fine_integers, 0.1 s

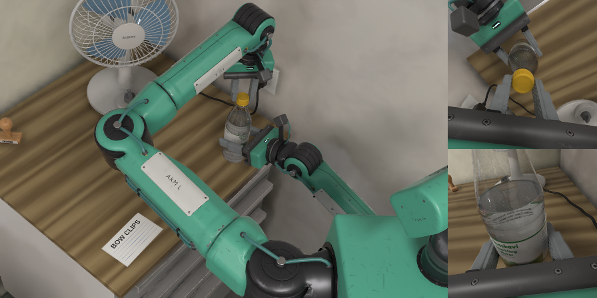R 624 285 959, 59 77 -25, 80 -61 0, 58. L 620 274 1105, 0 0 -100, -13 99 0, 30. Camera -458 428 2150, 65 -8 -75, -2 -100 8
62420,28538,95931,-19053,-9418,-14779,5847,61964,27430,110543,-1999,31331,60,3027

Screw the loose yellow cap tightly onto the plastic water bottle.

62337,28648,95951,-18829,-9580,-14615,5464,61964,27439,110374,-1753,31366,73,2061
